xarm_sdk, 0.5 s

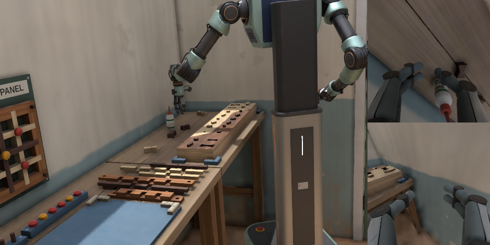R 334 -212 101, 94 24 -25, 25 -97 0, 58, tips 0 -38 146, 12 37 147, -12 37 147. L 427 471 85, 0 -1 -100, -95 -31 0, 21, tips 0 20 146, 12 -19 147, -12 -19 146. Base. Camera -1713 639 534, 97 -8 -23, -10 -99 -9
right.set_servo_cartesian([333.9, -212.0, 100.9, 179.0, -75.4, 15.3])
right.set_gripper_position(393)
right.move_thumb(0.0, -37.9, 145.9)
right.move_index(11.5, 37.3, 146.8)
right.move_middle(-11.5, 37.5, 146.6)
left.set_servo_cartesian([426.8, 471.4, 85.0, -180.0, -0.3, -72.0])
left.set_gripper_position(145)
left.move_thumb(0.0, 19.9, 145.7)
left.move_index(11.5, -18.6, 146.9)
left.move_middle(-11.5, -18.8, 146.4)
base.move(0.0, 0.0, 0.0)

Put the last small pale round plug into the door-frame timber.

right.set_servo_cartesian([334.2, -212.5, 100.8, 180.7, -77.8, 7.7])
right.set_gripper_position(392)
right.move_thumb(0.0, -37.5, 145.9)
right.move_index(11.5, 37.0, 146.7)
right.move_middle(-11.5, 37.1, 146.5)
left.set_servo_cartesian([462.3, 532.0, 70.9, -179.9, -0.1, -84.3])
left.set_gripper_position(143)
left.move_thumb(0.0, 19.2, 145.1)
left.move_index(11.5, -18.4, 147.0)
left.move_middle(-11.5, -18.8, 146.7)
